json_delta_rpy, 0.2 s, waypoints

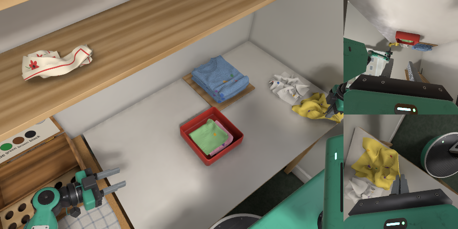R 298 -526 99, 1 1 -100, -73 69 0, 2. L 485 317 209, -4 -94 -35, 100 -4 0, 41. Base. Camera 134 279 938, 52 -26 -81, -53 -84 -7

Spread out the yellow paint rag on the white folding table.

{"right": {"position": {"x": 12.0, "y": 1.5, "z": 34.0}, "rotation": {"roll": 0.8, "pitch": -0.1, "yaw": -1.5}, "grip": 0.00}, "left": {"position": {"x": 0.2, "y": -0.1, "z": -0.2}}}
